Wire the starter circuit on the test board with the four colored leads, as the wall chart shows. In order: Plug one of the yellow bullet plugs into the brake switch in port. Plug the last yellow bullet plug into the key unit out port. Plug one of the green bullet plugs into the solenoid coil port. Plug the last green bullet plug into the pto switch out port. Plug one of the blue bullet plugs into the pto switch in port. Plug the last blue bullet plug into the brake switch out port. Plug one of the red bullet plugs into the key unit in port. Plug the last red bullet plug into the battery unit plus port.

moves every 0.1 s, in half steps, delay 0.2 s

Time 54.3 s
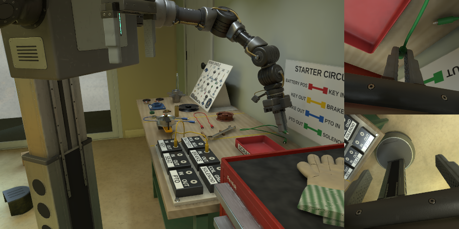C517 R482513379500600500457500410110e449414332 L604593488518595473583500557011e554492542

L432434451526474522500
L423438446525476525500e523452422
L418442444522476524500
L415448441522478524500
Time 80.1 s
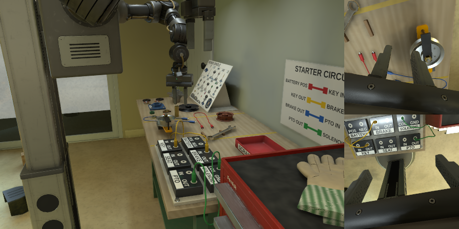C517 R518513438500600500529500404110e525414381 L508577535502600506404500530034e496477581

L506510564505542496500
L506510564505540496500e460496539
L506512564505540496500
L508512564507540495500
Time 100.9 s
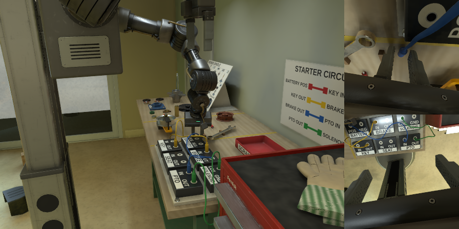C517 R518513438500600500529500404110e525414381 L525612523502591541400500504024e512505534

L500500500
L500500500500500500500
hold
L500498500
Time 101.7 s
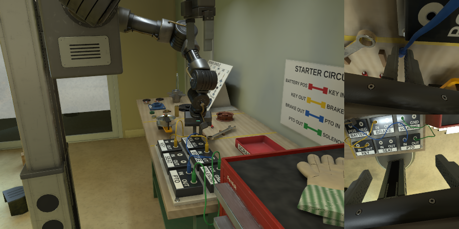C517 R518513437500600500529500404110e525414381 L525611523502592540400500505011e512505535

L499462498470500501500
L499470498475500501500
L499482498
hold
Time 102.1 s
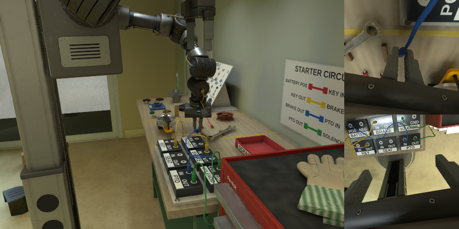C517 R518513438500600500529500404110e525414381 L525604523501597524400500505011e511497548

hold
hold
L500484500499500498500e501482504
L499466498497500499500e502466510
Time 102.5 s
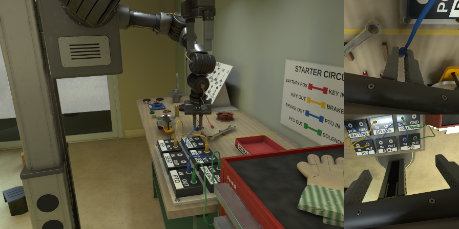C517 R518513437500600500529500404110e525414381 L525603523500598520400499505011e510495552

L501438487489496500500
L502420471481494501500
L505410451472492500500
L505412436468492500500
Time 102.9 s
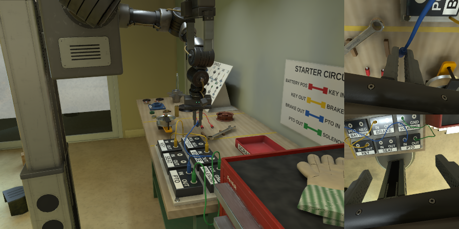C517 R518513438500600500529500404110e525415381 L525595521501599516400500503011e510490554

L506422422466490500500
L509430413466490500500e492472514
L510442404468490500500e500486504
L511454397467492498500e503496497
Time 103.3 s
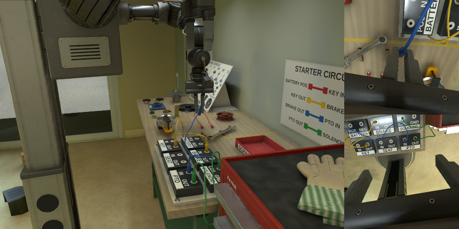C517 R518513438500600500529500404110e525415381 L526578508501600495400500497011e507481562

L509470391467492498500
L510480389464490497500
L510498389464490497500
L511512391464490495500
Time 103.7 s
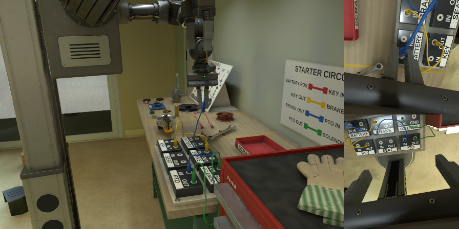C517 R518513438500600500529500404110e525414381 L528570488502596473400500491011e508479561

L511534397463490493500
L511554406461488494500e486604492
L508578426465490492500e477614496
L506592444469490493500e467618498
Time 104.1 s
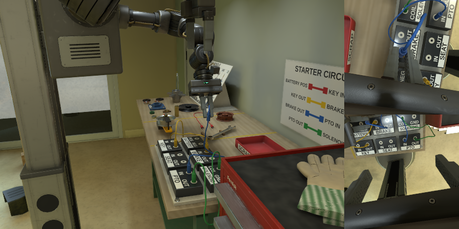C517 R518513438500600500529500404110e525414381 L530574467507587451401500485011e508492558

L502590467476492494500e466602496
L502580482486496497500
L500560494495498498500
L499540498
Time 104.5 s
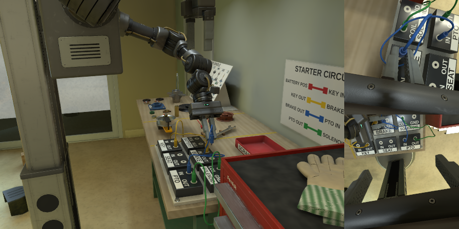C517 R518513438500600500529500404110e525414381 L531590456513576436402499479011e503513556

L500518500
hold
hold
hold
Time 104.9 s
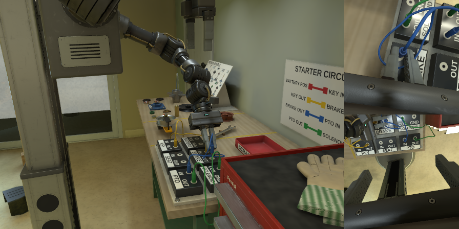C517 R518513437500600500529500404110e525414381 L531597456514575435402500479011e501520555

L500508500
L500516500
L499518498
L500514500
L500514500
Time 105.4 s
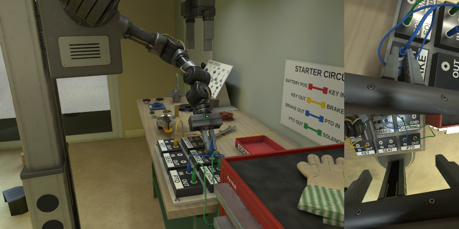C517 R518513438500600500529500404110e525414381 L531599456514575435402500478011e500521555

L498514501
L498512501
L498512501502500499500
hold
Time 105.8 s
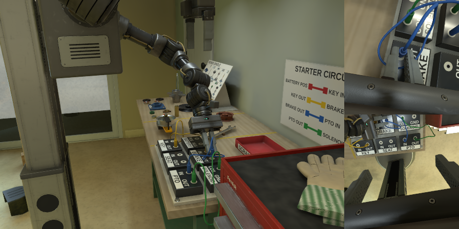C517 R518513438500600500529500404110e525414381 L531600456514575435402500479011e500522554

hold
L500514500
L500522500501500502500
L500528500
L500530500
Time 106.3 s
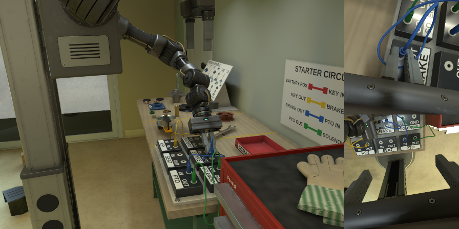C517 R518513438500600500529500404110e525414381 L531601456515575435402501479011e500523554

L500526500
hold
hold
L500526500505500502500
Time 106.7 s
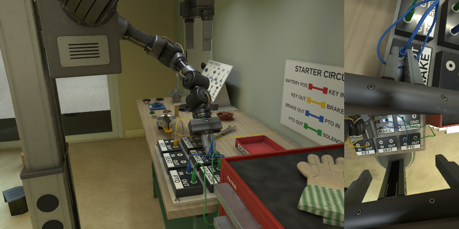C517 R517513438500600500529500404110e525414381 L531602456514574434402500479011e499524554

L500530500508500503500
hold
hold
hold
L498518501
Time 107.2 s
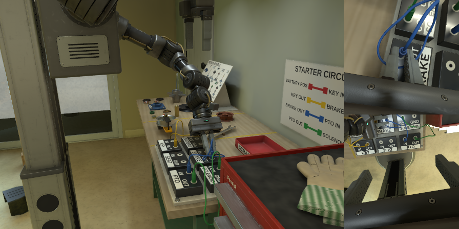C517 R517513438500600500529500404110e525414381 L531602456514575435402500479011e499524553

L498508501503500501500
L500502500
L500500500
L500500500500500500500
hold
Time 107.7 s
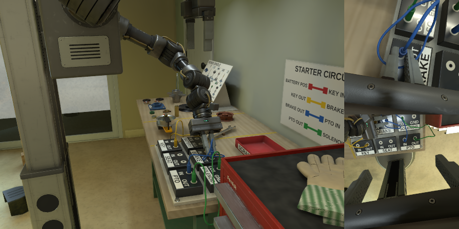C517 R518513437500600500529500404110e525414381 L531602456514575435402500479011e499524554

hold
hold
L500500500500500500523
hold
hold
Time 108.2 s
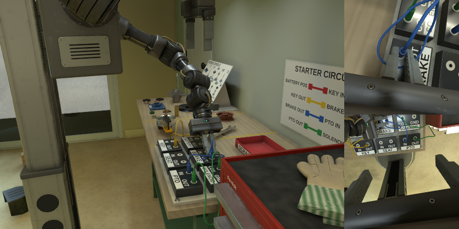C517 R518513438500600500529500404110e525414381 L531602456514575435402500479011e499524554

hold
hold
hold
L498494507
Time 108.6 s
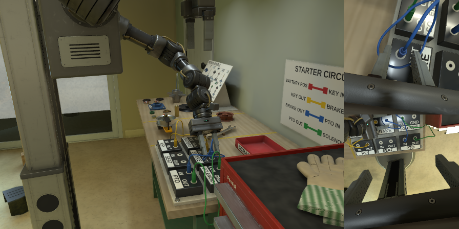C517 R518513438500600500529500404110e525414381 L531602456514575435402500479034e499524554

L496482517e502482521
L493462533e502466538
L492440546502500499500
L493422559504502500500
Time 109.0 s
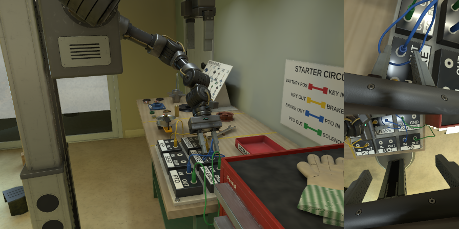C517 R518513437500600500529500404110e525414381 L531600458514575435402500479034e499522555

L495412564505502502500
L499416574508504503500
L501426585510506503500
L504442597510506503500e481426561
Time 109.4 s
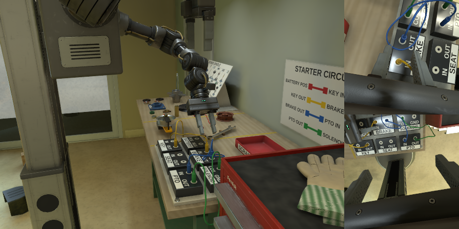C517 R518513438500600500529500404110e525414381 L530585469513577437402500479034e499511566

L505458606510504503500e473432562
L503476613510504503500
L504492616510504503500
L504504616509506501500
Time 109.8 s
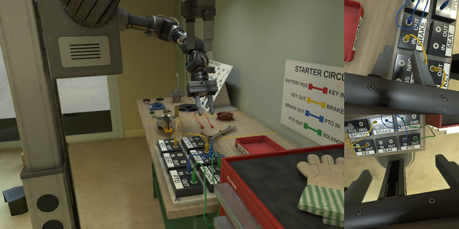C517 R518513438500600500529500404110e525414381 L530574488510581442402500483034e496497578

L506512616509506501500
L503520613509504501500e465484537
L505528612510504503500e466488533
L504534610509504501500e473492525
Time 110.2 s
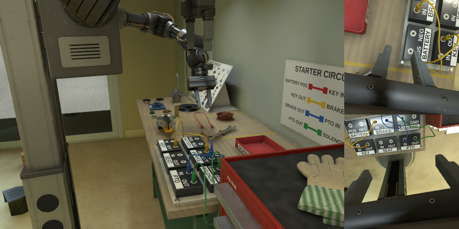C517 R518513438500600500529500404110e525414381 L531575511508584447401500486034e488491589

L503540608507504502500e476496520
L505544607509504501500e480498514
L504552604510504503500
L504558599511504502500
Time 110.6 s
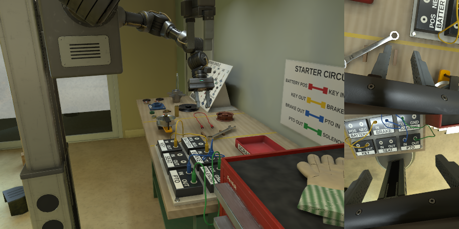C517 R518513438500600500529500404110e525414381 L533581532506587451401500489034e482489594

L503564595511504502500
L504568582511504500500
L503564563509504501500
L501554540506502500500
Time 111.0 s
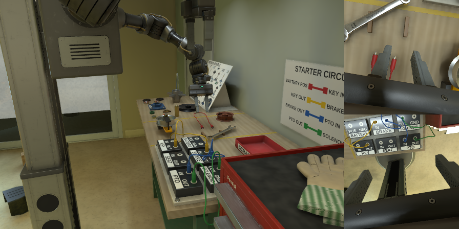C517 R518513438500600500529500404110e525414381 L533593552503590457400499492034e481493595

L500540522504502500500
L501524508
L501510502502500499500
hold
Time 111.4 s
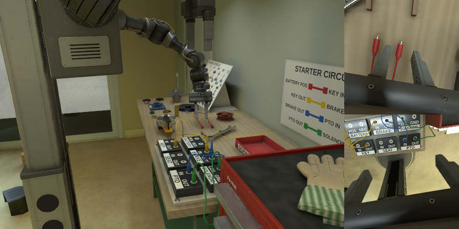C517 R518513438500600500529500404110e525414381 L534603559502592460400500494034e483498592

hold
L500500500
L500500500500500500490
L502504499493500498500
L501510497484500498500
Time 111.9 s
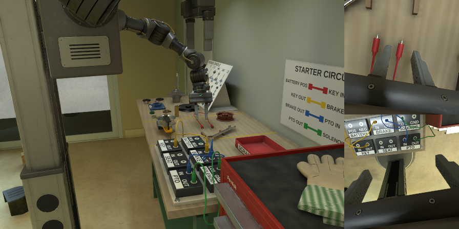C517 R518513438500600500529500404110e525414381 L534604559503592460400500493034e483499592

L499518498476500499500
L499524498471502498500
L499530498473502498500
L501534497480500497500
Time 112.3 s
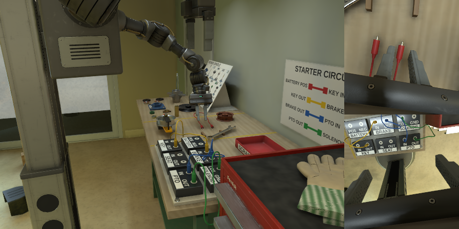C517 R518513437500600500529500404110e525414381 L534606559503588453400500493024e482503592

L501530497489500498500
L500522500
L500512500
hold
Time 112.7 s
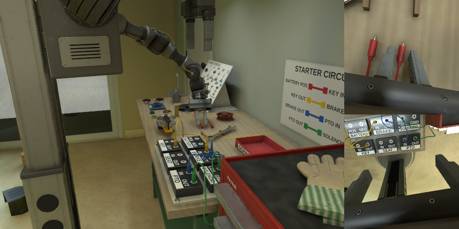C517 R518513438500600500529500404110e525414381 L534612559504580440400500494024e482511588

L500500500
L500498500500500500476
hold
hold
L500500500
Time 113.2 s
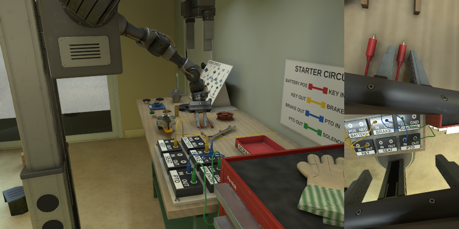C517 R518513438500600500529500404110e525414381 L534613559504580440400500494024e483513587

hold
hold
hold
L500492500503500501500
L500482500507500502500
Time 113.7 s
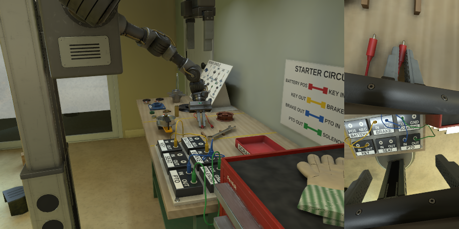C517 R518513438500600500529500404110e525414381 L534613559504580440400500494011e483513587

L500470500518500502500
L498464501527500502500
L500460500530500501500
L499466503527500502500e506448510
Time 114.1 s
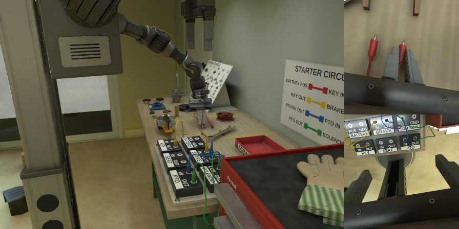C517 R518513438500600500529500404110e525414381 L534609559503584446400500494011e482509589

L500478500518500502500e508466503
Le506484500
L500500500
hold
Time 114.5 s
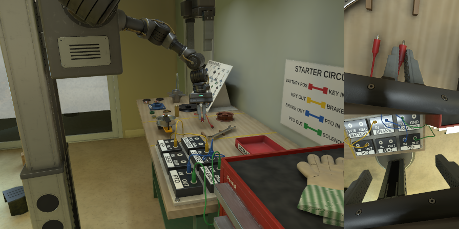C517 R518513437500600500529500404110e525414381 L534604559503592460400500494011e483499592

hold
hold
L499482498
L499464498
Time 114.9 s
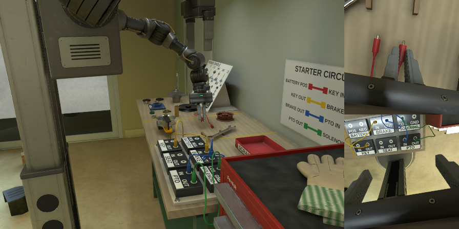C517 R518513438500600500529500404110e525414381 L534604559502592460400500494011e483499592

L499434496503496501500
L496414495507490502500
L494398490511484502500
L492394484516478502500e482422520
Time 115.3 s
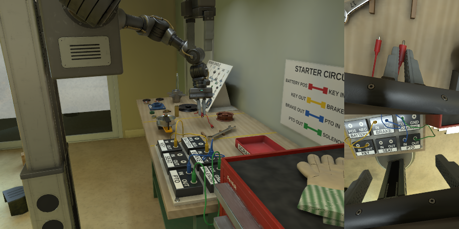C517 R518513438500600500529500404110e525414381 L534596559503592461400500492011e482495594

L489398478521472505500
L486406475522468507500
L485418472523466508500
L481424469523466508500
